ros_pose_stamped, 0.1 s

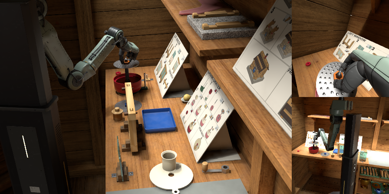R 618 -271 197, 26 26 -93, 71 -70 0, 17, tips 21 31 149, 20 80 150, 8 54 75, -13 52 67. Base. Camera -1355 -743 954, 88 16 -44, 16 -99 -4
pose: {position: {x: 0.6178, y: -0.2708, z: 0.1974}, orientation: {x: -0.907, y: -0.378, z: -0.172, w: 0.073}}
gripper: {position: 0.0174}
thumb: {thumb_x: 0.0210, thumb_y: 0.0306, thumb_z: 0.1486}
index: {index_x: 0.0202, index_y: 0.0798, index_z: 0.1501}
middle: {middle_x: 0.0081, middle_y: 0.0543, middle_z: 0.0755}
ring: {ring_x: -0.0133, ring_y: 0.0520, ring_z: 0.0669}
base: {forward: 0.0000, left: 0.0000, turn_left: 0.000}

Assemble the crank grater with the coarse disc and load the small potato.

pose: {position: {x: 0.6180, y: -0.2710, z: 0.1722}, orientation: {x: -0.907, y: -0.378, z: -0.173, w: 0.073}}
gripper: {position: 0.0023}
thumb: {thumb_x: 0.0210, thumb_y: 0.0466, thumb_z: 0.1446}
index: {index_x: 0.0226, index_y: 0.0638, index_z: 0.1461}
middle: {middle_x: 0.0081, middle_y: 0.0538, middle_z: 0.0757}
ring: {ring_x: -0.0134, ring_y: 0.0520, ring_z: 0.0669}
base: {forward: -0.0001, left: 0.0000, turn_left: 0.000}
